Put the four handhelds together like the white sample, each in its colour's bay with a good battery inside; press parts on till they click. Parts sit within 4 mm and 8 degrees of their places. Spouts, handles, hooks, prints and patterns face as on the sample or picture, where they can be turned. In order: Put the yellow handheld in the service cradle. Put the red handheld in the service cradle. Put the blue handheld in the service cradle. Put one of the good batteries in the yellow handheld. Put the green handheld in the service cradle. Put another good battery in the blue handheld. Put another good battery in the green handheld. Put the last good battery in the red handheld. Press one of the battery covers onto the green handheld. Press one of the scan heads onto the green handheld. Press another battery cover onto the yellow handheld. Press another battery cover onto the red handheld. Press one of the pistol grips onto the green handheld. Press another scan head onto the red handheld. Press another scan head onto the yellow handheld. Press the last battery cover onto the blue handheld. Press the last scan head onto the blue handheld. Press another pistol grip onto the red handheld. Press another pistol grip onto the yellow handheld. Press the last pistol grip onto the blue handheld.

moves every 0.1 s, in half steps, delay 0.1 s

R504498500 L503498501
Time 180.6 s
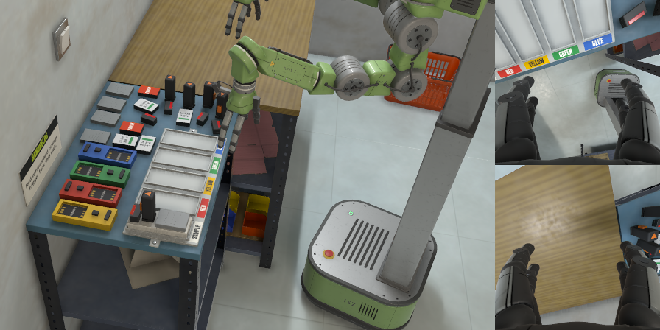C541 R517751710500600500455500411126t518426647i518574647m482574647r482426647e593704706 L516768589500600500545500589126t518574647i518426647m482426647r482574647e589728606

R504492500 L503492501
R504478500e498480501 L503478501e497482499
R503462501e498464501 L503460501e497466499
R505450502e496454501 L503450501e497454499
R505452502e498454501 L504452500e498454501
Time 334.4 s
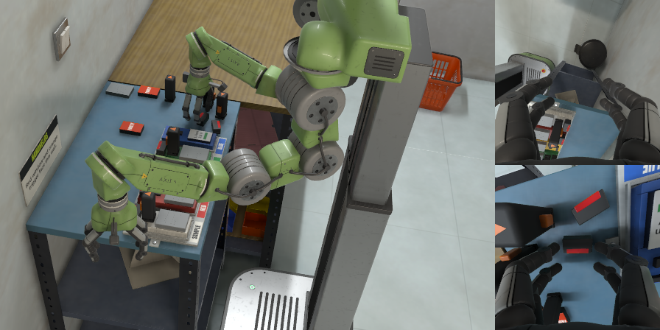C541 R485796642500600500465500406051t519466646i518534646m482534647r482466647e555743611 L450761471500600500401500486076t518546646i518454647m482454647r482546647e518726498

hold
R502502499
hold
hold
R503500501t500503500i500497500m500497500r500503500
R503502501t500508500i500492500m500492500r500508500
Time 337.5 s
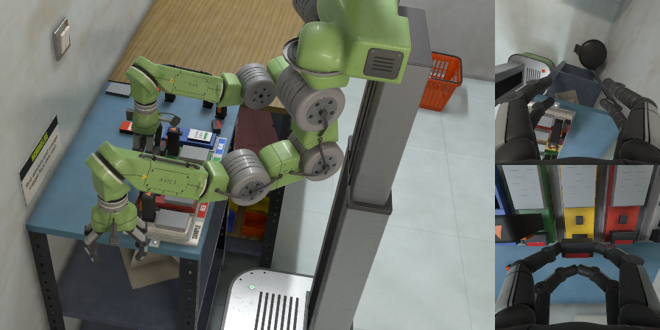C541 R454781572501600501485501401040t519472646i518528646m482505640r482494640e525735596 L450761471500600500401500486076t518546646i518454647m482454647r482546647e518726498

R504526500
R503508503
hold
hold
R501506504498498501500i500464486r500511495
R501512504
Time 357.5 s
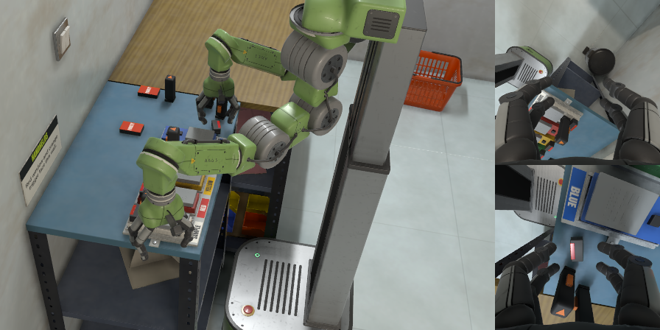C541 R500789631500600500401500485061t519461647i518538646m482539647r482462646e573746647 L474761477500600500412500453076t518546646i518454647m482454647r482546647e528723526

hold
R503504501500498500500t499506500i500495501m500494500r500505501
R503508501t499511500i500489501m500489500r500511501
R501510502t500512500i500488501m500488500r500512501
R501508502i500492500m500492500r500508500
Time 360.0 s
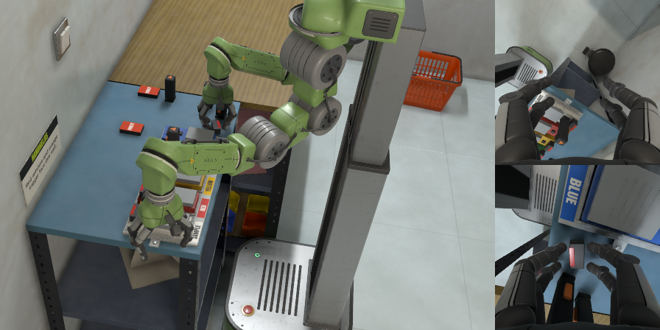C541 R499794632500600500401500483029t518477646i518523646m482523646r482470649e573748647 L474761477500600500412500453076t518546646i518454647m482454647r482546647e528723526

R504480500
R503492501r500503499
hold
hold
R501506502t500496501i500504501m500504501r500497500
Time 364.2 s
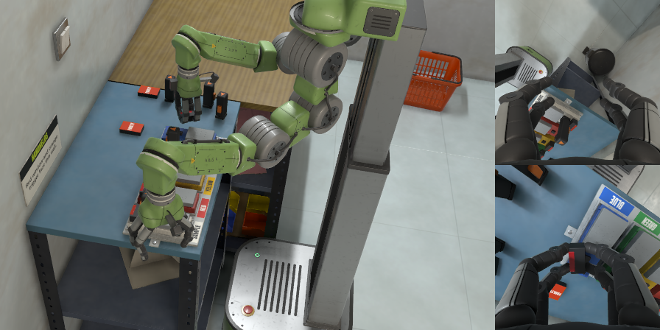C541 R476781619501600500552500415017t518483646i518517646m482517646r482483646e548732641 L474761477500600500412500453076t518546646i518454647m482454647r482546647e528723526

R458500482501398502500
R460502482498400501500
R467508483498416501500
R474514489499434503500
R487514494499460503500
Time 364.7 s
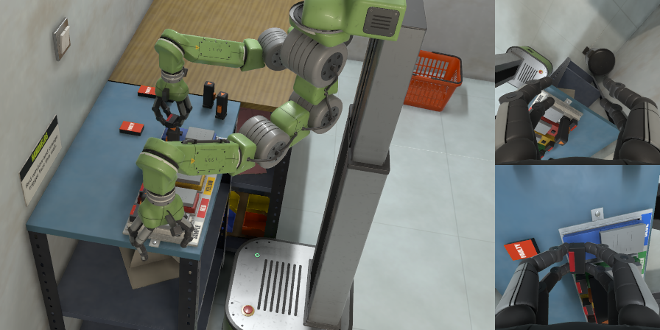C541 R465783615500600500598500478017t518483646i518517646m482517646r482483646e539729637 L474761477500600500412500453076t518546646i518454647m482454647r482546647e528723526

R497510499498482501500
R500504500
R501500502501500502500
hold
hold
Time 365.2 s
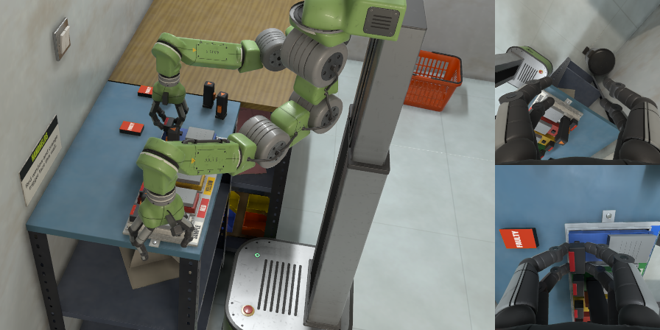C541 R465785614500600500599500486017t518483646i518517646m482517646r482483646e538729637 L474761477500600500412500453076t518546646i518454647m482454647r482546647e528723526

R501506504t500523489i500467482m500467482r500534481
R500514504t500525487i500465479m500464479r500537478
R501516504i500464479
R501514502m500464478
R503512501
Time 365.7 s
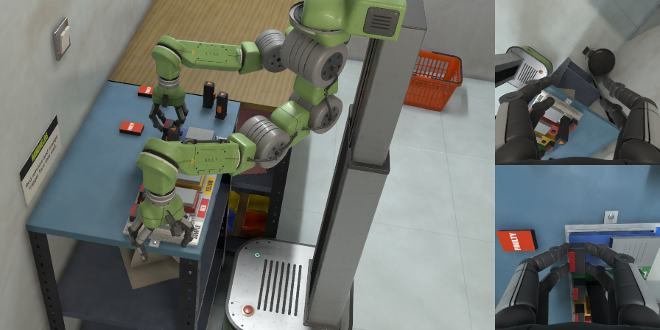C541 R464788615500600500599500486017t518483646i518517646m482517646r482484646e538731637 L474761477500600500412500453076t518546646i518454647m482454647r482546647e528723526

R503512501
R503512503
R503518503
R505526502
R508536503
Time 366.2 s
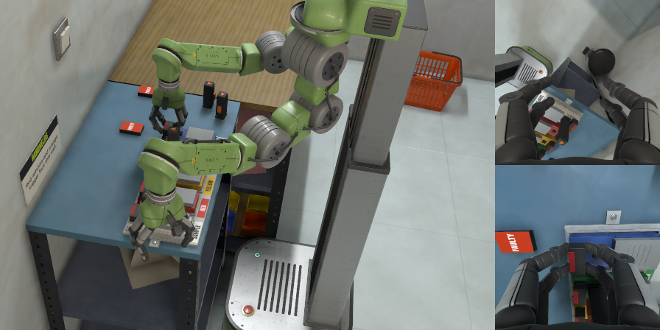C541 R464789615499600500599501486017t519484645i518517646m482517645r482484646e538731637 L474761477500600500412500453076t518546646i518454647m482454647r482546647e528723526

R508544503
R508550503
R507540501
R508538503
R505524502
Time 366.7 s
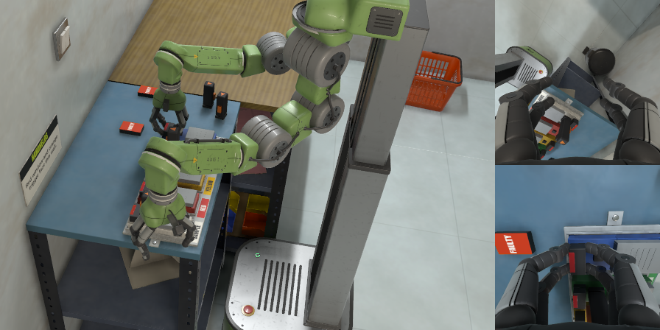C541 R464791615498600500599502486016t519484645i518517645m482517645r482484645e539733637 L475761477500600500412500453076t518546646i518454647m482454647r482546647e528723526

R503510501
R503508501
R503508501
Re497488499
hold
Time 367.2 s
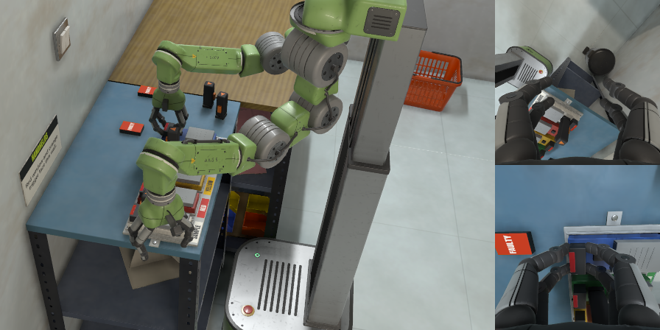C541 R464791615499600500599501486017t519484645i518517645m482517645r482484645e538732637 L474761477500600500412500453076t518546646i518454647m482454647r482546647e528723526

hold
R503498501
R503492501
R502490499
R502492499
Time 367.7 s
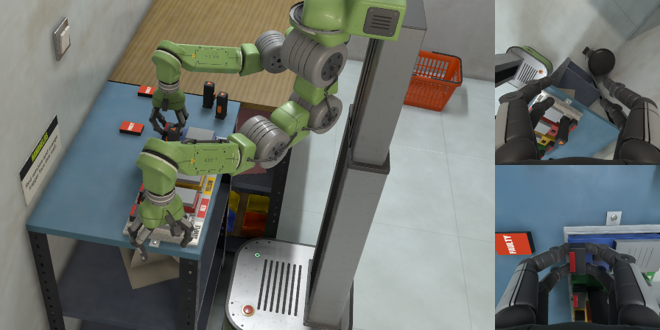C541 R464791615500600500599500486017t519484645i518517645m482517645r482484645e538731637 L474761477500600500412500453076t518546646i518454647m482454647r482546647e528723526

hold
hold
hold
hold
R501502502t500518492i500471486m500471486r500529486
R503506501t500506498i500489497m500489497r500510497
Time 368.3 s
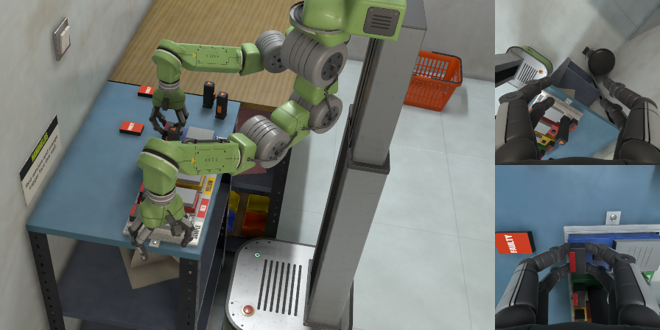C541 R464790615500600500599500486017t519484645i518517645m482517645r482484645e539731637 L474761477500600500412500453076t518546646i518454647m482454647r482546647e528723526

Rt500499500i500501500m500501500r500499500
R503502501t500499500
Rt500499500i500502500m500501500r500499500
R503500501t500498500i500502500m500502500r500499500
R503496501t500494500i500506500m500506500r500493500
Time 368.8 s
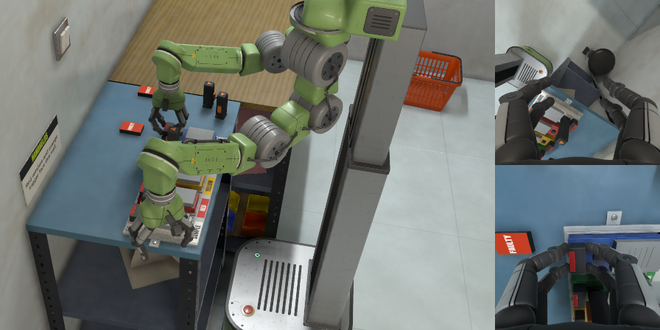C541 R464791615500600500599500486023t519481645i518520646m482520646r482481646e538731637 L474761477500600500412500453076t518546646i518454647m482454647r482546647e528723526

R503486503t500491500i500507500m500508500r500490500
R513468510500502500500t500494500r500492500
R528452521500504500500t500497501m500503501
R551444542500508500500t500499501i500502501e547496520
R577446562499512498500e567510527
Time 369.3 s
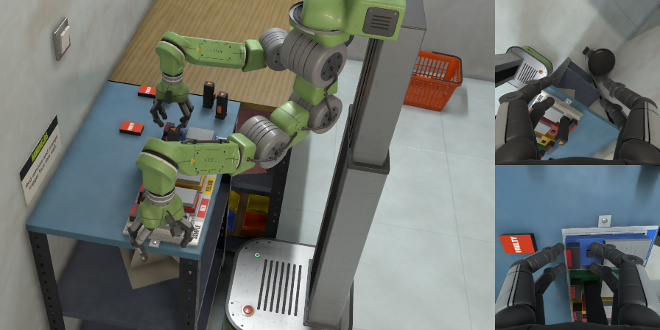C541 R470782619499600500599501483038t519473646i518527646m482527647r482472646e544729640 L474761477500600500412500453076t518546646i518454647m482454647r482546647e528723526

R593452577499516498500e583512529
R602458582501518497500e593506527
R599466581501518497500e592502519
R593474575501516497500e584504511 Le500500500
R577488562501512497500
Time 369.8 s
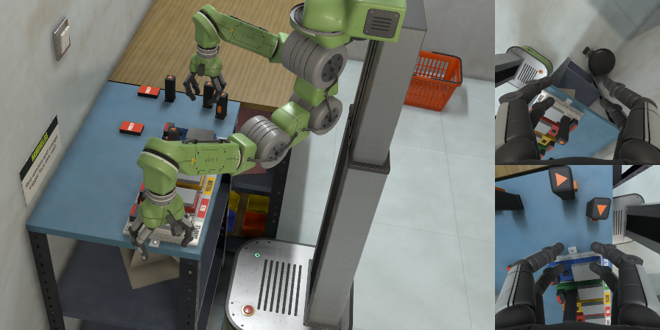C541 R494772639499600499595501469039t519473646i518528647m482527647r482472646e568732646 L474761477500600500412500453076t518546646i518454647m482454647r482546647e528723526

R557500544501510497500
R534510525
R516512513
hold
hold
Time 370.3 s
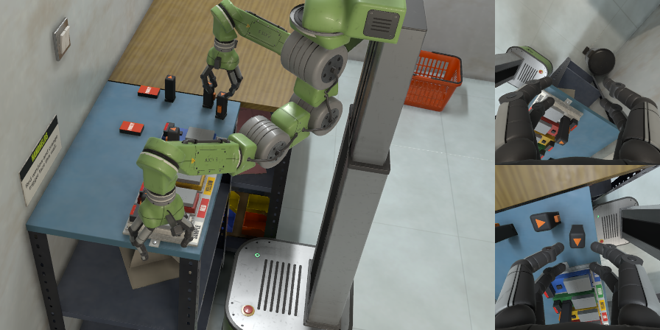C541 R502773645500600499594500465039t519473646i518528647m482527647r482472646e576733646 L474761477500600500412500453076t518546646i518454647m482454647r482546647e528723526

hold
R503504501
R503510501
R503520501
R503530501
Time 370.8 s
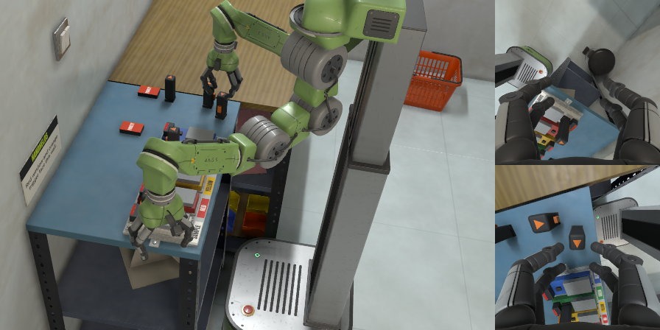C541 R502775645500600500594500465039t519473646i518528647m482527647r482472646e576734646 L474761477500600500412500453076t518546646i518454647m482454647r482546647e528723526

R503536501
R501534502
R501524502
R503514501
hold
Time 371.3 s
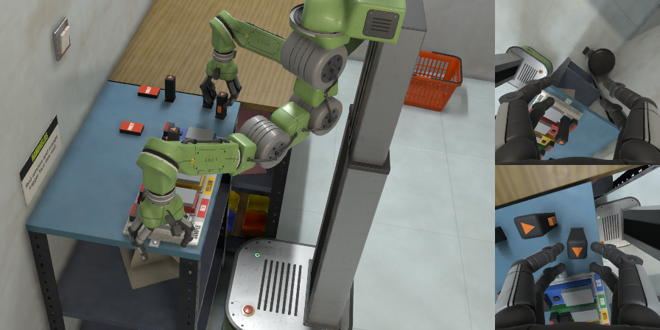C541 R502782645500600500594500465039t519473646i518528647m482527647r482472646e576738646 L474761477500600500412500453076t518546646i518454647m482454647r482546647e528723526

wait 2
R503502501t500505500i500494500m500494500r500505501
Rt500511500i500488500m500488500r500510501
R501502502t500512500i500487500m500488500r500511500
Rt500505500i500494500m500494500r500506500
Rt500498500i500499499m500496500r500506500
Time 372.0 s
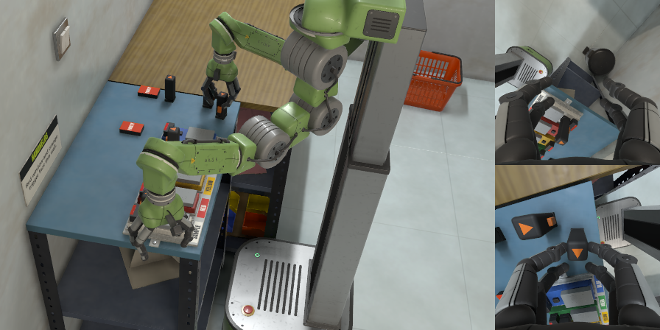C541 R501783645500600500594500465025t519480647i518521648m482517647r482481647e576738646 L474761477500600500412500453076t518546646i518454647m482454647r482546647e528723526

Rt500512495i500482493m500486494r500514494
Rt500523490i500468485m500473486r500527486
R503498501t500531485i500459477m500466478r500533479
R503494501i500459477m500475483r500525484
R502484499500502500500m500475484
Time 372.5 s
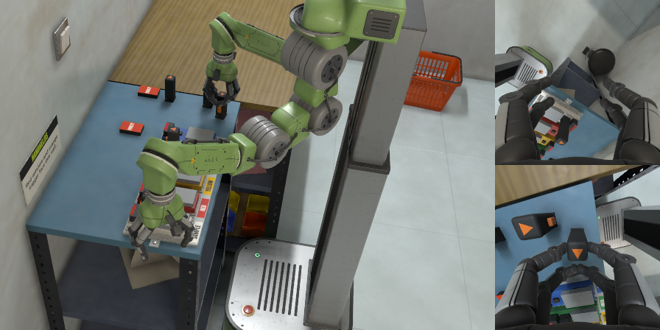C541 R502783645500600500594500465022t519482647i518520647m482504642r482494641e577738646 L474761477500600500412500453076t518546646i518454647m482454647r482546647e528723526

R502464488500506500500m500476485r500524486
R500446472500510500500t500528486
R494440438500522500500
R490446407500534500500i500460478m500477485r500523486
R487458382500542500500
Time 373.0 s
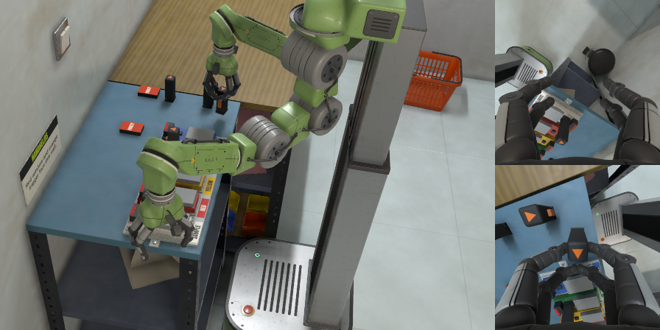C541 R501772636500600500589500454022t519482647i518520647m482504642r482494642e572733647 L474761477500600500412500453076t518546646i518454647m482454647r482546647e528723526

R483472371500546500500t500527487i500461479m500477486r500522487
R476482365498548501500
R470488366498550501500
R462490369497552499500
R453492372497552499500m500478487e418488430 Le500498500
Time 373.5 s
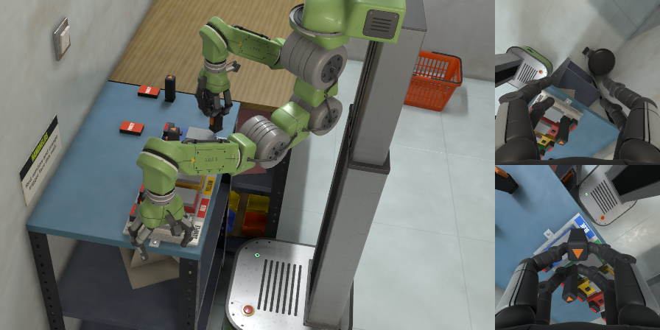C541 R494767602500600501562501421022t519482647i518520647m482504642r482494642e553731637 L474761477500600500412500453076t518546646i518454647m482454647r482546647e528723526

R442492377496550501500e417482421 Le500496500
R434492380497550503500
R425492384497552503500t500526487i500462480r500521488e416468415
R418494388496550501500
R417496395496548501500
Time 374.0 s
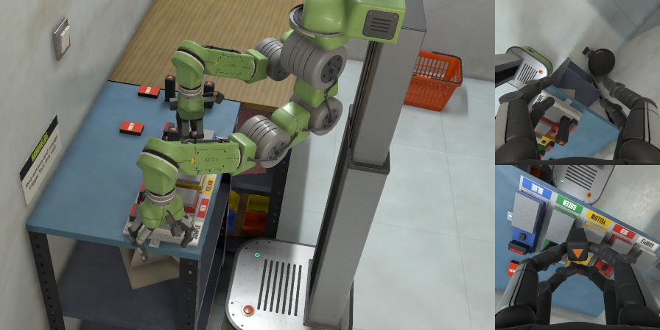C541 R478765570501600502521501402022t519482646i518520647m482504642r482494642e531724615 L474761477500600500412500453076t518546646i518454647m482454647r482546647e528722526

R419500406497546503500
R430506423497538503500
R448510446497528503500
R471512471497516503500
R487508490
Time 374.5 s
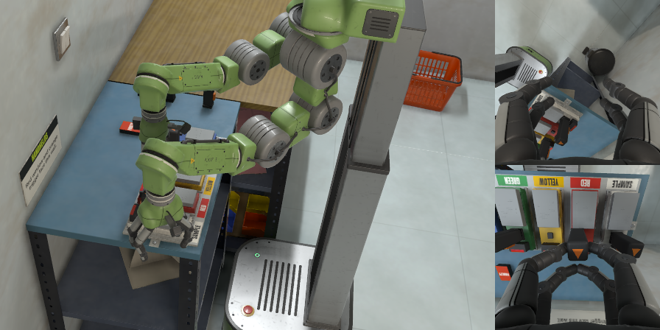C541 R460767549501600502488502401022t519482646i518520647m482504642r482494642e516717600 L474761477500600500412500453076t518546646i518454647m482454647r482546647e529723527

R498504501496502501500
hold
hold
hold
R501512502
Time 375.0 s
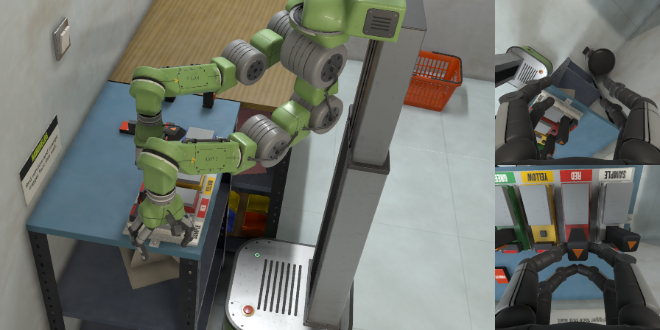C541 R459768549500600500486500401022t519482646i518520647m482504642r482494642e516718600 L474761477500600500412500453076t518546646i518454647m482454647r482546647e528723527

R501522504500498500500
R503522503
R503514503
R503512503
R503510503
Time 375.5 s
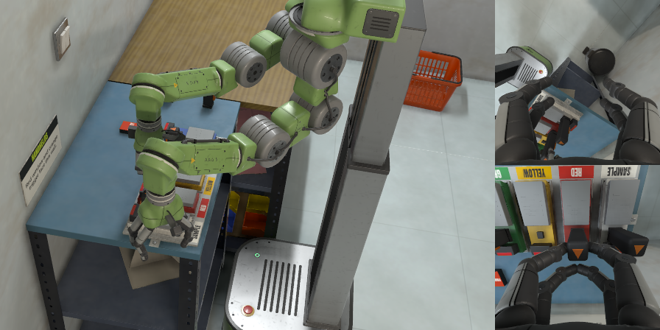C541 R459773549500600500487500401022t519482646i518520647m482504642r482494642e516720600 L474761477500600500412500453076t518546646i518454647m482454647r482546647e529723527

R503510501
R503514503
R503520503
R507532506t500527487i500460479m500477486r500523487
R507540506t500528486i500459477m500476484r500524485
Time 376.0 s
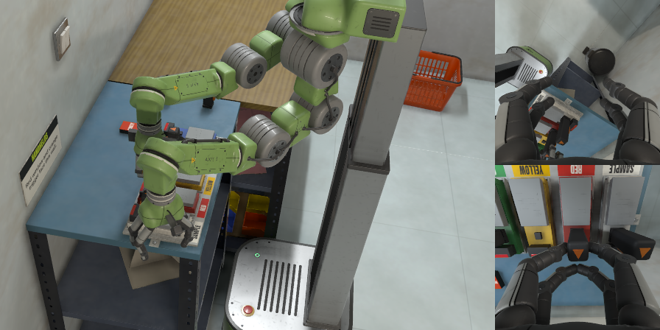C541 R459775548500600499487499401022t519482646i518520647m482504642r482494642e516721600 L474761477500600500412500453076t518546646i518454647m482454647r482546647e528722526

R507548508i500459477m500475484
R507548506
R507544506r500525485
R504530505503500501500
R503516503
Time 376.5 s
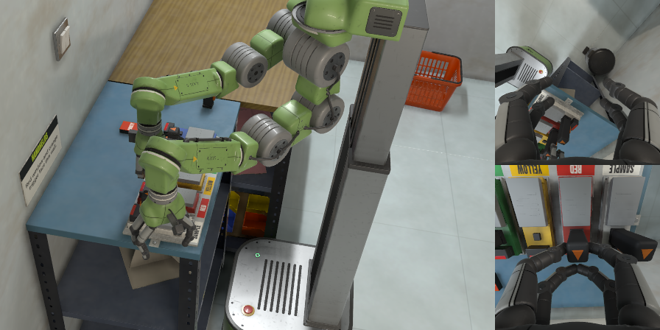C541 R459776549501600498487499401022t519482645i518520645m482504642r482494642e515721601 L475761478500600500412500453076t518546646i518454647m482454647r482546647e528723526

R503514501
hold
hold
hold
R503502503
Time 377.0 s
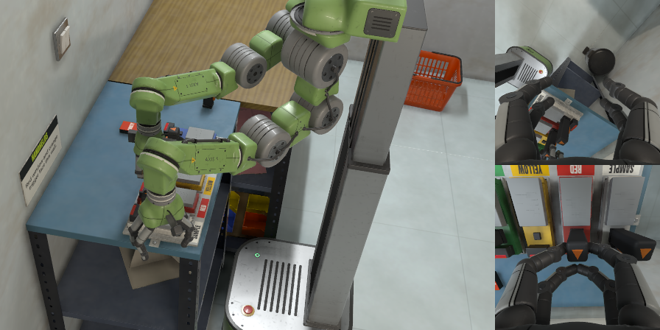C541 R459776548500600499487499401022t519481645i518519646m482504642r482494642e516721600 L474761477500600500412500453076t518546646i518454647m482454647r482546647e528723526

R503490503
R503490503
Re499488498
hold
hold
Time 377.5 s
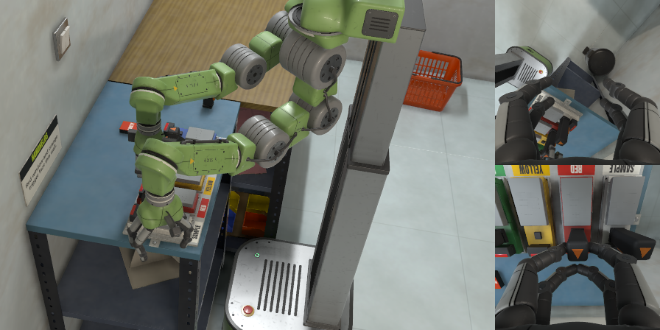C541 R459775548500600500487500401022t519482646i518520646m482504642r482494642e516721601 L474761477500600500412500453076t518546646i518454647m482454647r482546647e529722527

R503494503500500500500
hold
hold
hold
hold
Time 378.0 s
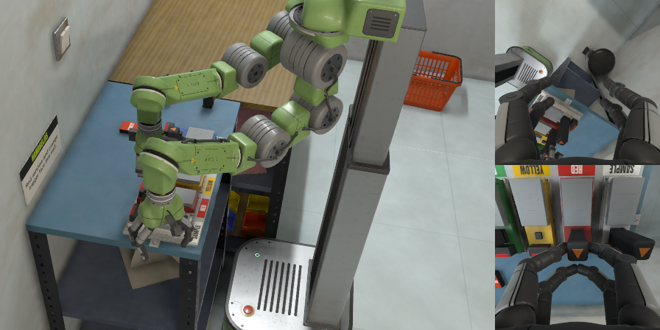C541 R459775549500600500487500401022t519482646i518520646m482504642r482494642e516720601 L474761477500600500412500453076t518546646i518454647m482454647r482546647e528722527

R503500503t500525489i500463482m500478487r500521488 Lt500498500i500502500m500502500r500498500
R503504503t500511496i500483494m500490495r500510495 L503496503498500501500t500492500i500507500m500507500r500493500
R503504503t500499500i500500501m500500501r500500501 Lt500488500i500512500m500512500r500488500
Ri500501500m500501500r500499500 L501498504t500488500i500512500m500512500r500488500
Rt500499500i500501500m500501500r500499500 Lt500490500i500511500m500511500r500488500
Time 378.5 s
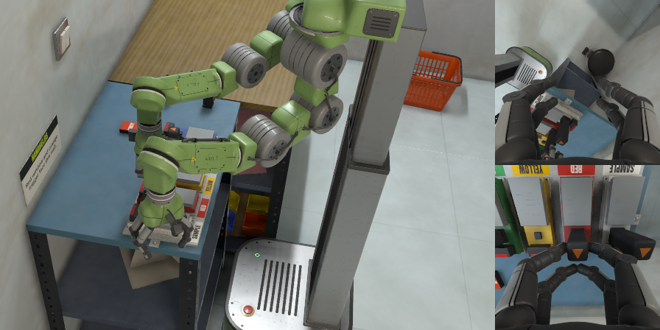C541 R459775549500600500487500401026t519480646i518522647m482506643r482493643e516721601 L474761477500600500412500453055t518535646i518464647m482464647r482536647e529723527

Rt500498500i500502499m500501499r500499499 Lt500495500i500507499m500507499r500493499
R503494501t500496500i500504500m500504500r500495500 L503498501t500499500i500501500m500501500r500499500
R503484503t500490500i500509499m500517502r500485502 Lt500498500i500503500m500503500r500497500
R502460510t500493500i500507500m500518503r500483503 Lt500491498i500513497m500513497r500487497
R500442522t500497500i500502500m500515503r500486503 L503496503t500499500i500502500m500502500r500498500
